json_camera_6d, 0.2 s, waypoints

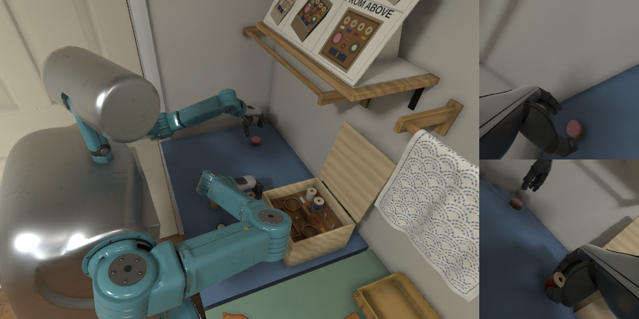R 36 132 1024, 23 63 74, 83 -52 19, 25, tips 16 28 124, 21 67 125, 4 68 125. L 61 -126 1193, 8 67 73, -71 56 -43, 61, tips 15 -9 124, 21 -85 125, 4 -85 125. Base. Camera 807, 2 -75 -67
{"right": {"position": [0.036, 0.132, 1.024], "rotation": [-0.507, -0.577, 0.641, 0.831, -0.524, 0.186], "gripper": 0.025, "thumb": [0.016, 0.028, 0.124], "index": [0.021, 0.067, 0.125], "middle": [0.004, 0.068, 0.125]}, "left": {"position": [0.061, -0.126, 1.193], "rotation": [0.700, 0.485, -0.524, -0.709, 0.558, -0.431], "gripper": 0.061, "thumb": [0.015, -0.009, 0.124], "index": [0.021, -0.085, 0.125], "middle": [0.004, -0.085, 0.125]}, "base": [0.000, 0.000, 0.000]}

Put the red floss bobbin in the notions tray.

{"right": {"position": [0.036, 0.130, 1.022], "rotation": [-0.507, -0.577, 0.641, 0.831, -0.524, 0.186], "gripper": 0.010, "thumb": [0.017, 0.041, 0.121], "index": [0.020, 0.058, 0.123], "middle": [0.004, 0.064, 0.124]}, "left": {"position": [0.061, -0.127, 1.193], "rotation": [0.700, 0.485, -0.524, -0.709, 0.558, -0.431], "gripper": 0.062, "thumb": [0.015, -0.008, 0.124], "index": [0.021, -0.085, 0.125], "middle": [0.004, -0.085, 0.125]}, "base": [0.000, 0.000, 0.000]}
